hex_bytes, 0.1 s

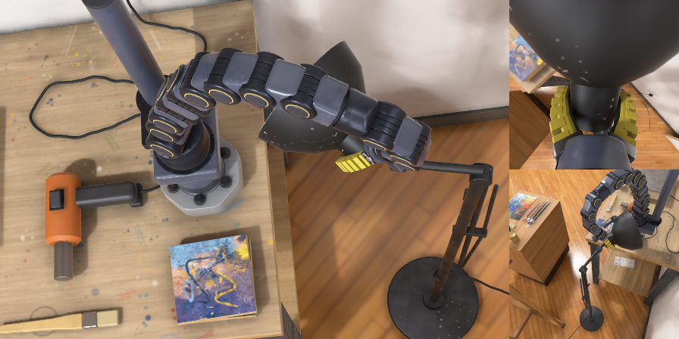R 6 1251 473, -39 84 38, 69 -1 73, 59. Camera 2437, -12 94 33, 99 13 0

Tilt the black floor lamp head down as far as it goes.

800800800800800800711
